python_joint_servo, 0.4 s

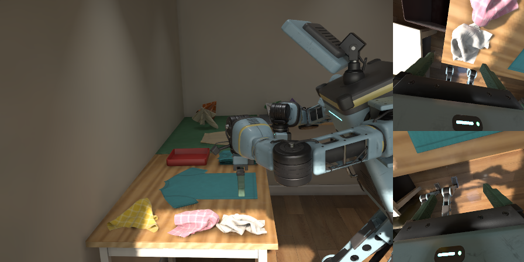R joints 51 65 -28 143 77 -108 63, 310 -301 924, 0 0 -100, 0 -100 0, 110. L joints 105 29 -79 101 84 -98 71, 488 109 956, 0 0 -100, 0 -100 0, 110. Torso joints 431. Base. Camera 496 1327 1430, 11 -97 -22, -99 -9 -6
right.servo_j([0.890, 1.138, -0.483, 2.500, 1.351, -1.891, 1.094])
right.gripper.move(0.110)
left.servo_j([1.834, 0.503, -1.372, 1.758, 1.459, -1.716, 1.233])
left.gripper.move(0.110)
torso.move(0.431)
base.move(0.000, 0.000, 0.000)

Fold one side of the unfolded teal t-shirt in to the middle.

right.servo_j([0.890, 1.137, -0.484, 2.499, 1.351, -1.892, 1.094])
left.servo_j([1.834, 0.503, -1.372, 1.757, 1.459, -1.716, 1.232])
base.move(0.036, -0.064, -0.006)
